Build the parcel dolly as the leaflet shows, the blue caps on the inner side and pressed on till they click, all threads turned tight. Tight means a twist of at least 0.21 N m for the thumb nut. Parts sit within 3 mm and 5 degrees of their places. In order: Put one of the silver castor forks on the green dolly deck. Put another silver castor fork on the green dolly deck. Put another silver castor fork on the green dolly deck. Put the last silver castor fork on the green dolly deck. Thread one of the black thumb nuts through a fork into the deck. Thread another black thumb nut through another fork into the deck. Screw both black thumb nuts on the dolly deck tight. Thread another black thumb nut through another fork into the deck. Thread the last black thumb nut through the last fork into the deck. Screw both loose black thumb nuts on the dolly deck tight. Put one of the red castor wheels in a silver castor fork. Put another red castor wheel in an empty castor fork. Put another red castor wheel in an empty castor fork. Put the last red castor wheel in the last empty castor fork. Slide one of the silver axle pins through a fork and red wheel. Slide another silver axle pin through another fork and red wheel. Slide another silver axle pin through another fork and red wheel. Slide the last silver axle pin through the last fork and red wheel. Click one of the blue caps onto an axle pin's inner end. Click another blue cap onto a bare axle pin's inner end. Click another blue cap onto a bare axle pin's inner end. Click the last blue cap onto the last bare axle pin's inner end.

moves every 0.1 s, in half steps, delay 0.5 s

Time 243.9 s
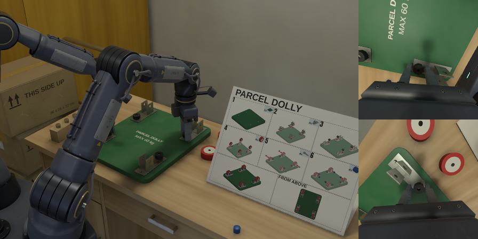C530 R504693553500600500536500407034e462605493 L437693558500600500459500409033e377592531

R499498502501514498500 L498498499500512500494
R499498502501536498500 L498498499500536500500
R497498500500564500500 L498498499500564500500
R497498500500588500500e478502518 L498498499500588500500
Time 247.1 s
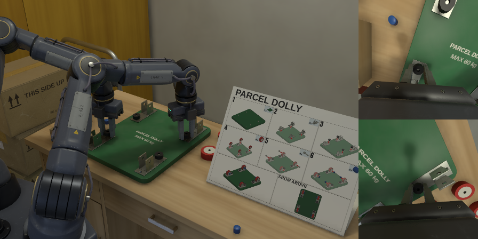C530 R504694553500600500596500526025e434620519 L437694558500600500587500450026e364608566

hold
L498494499
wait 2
R497496500500542500500 L498494499500544500500
R497496500500582500500 L498494499500584500500
R497496500500588500500e493524515 L498494499500590500500
R497496500500566500500 L500494497500566500500
R498496499500538500500 L500494497500538500500
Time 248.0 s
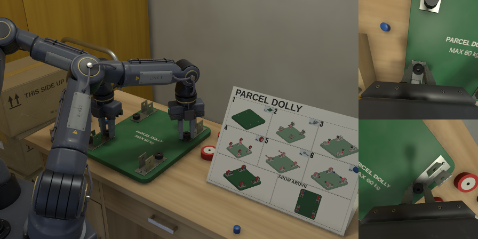C530 R504694553500600500598500521025e434621520 L437694558500600500584500446026e364608567

R498496499500514500500
hold
hold
R498496499500500500510 L500494497501500498510
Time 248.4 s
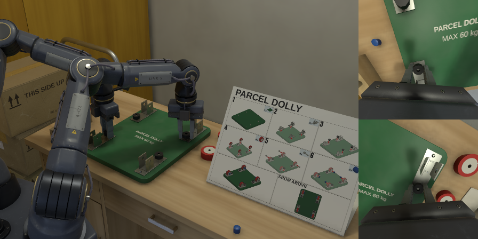C530 R504694553500600500596500473025e432625522 L437694559500600500548500412026e363612570

R498496499500500500509 L500494497501500498508
hold
L500494497500500500500
hold
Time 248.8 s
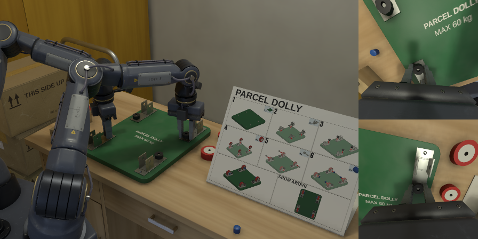C530 R504694553500600500593500462025e432625522 L437694559500600500538500408026e363612570

hold
hold
hold
R500500500500496500500 L497500500500496500500
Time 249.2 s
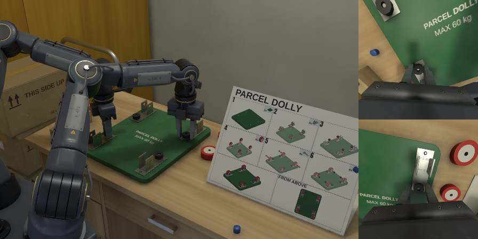C530 R503693553500600500592500462034e432625522 L437694559500600500538500408026e363612570

R500500500500476500500 L497500500500476500500
R498498499500450500500 L498498499500450500500
R500498497500424500500 L500498497500424500500
R500498497500404500500e510482488 L498500499500404500500
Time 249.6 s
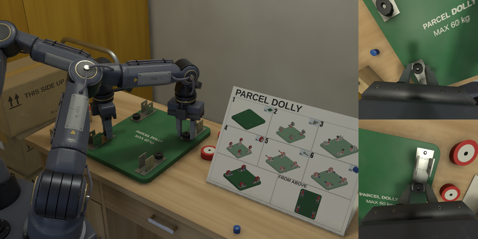C530 R504693553500600500592500462034e432625522 L437693558501600500538500407034e363612570

R500498497500392500500 L498500499500392500500
R498498499500390500500e513480484 L498498499500390500500
R498498499502388501500 L500498497500390500500
R498498499502392501500 L500498500500392500500
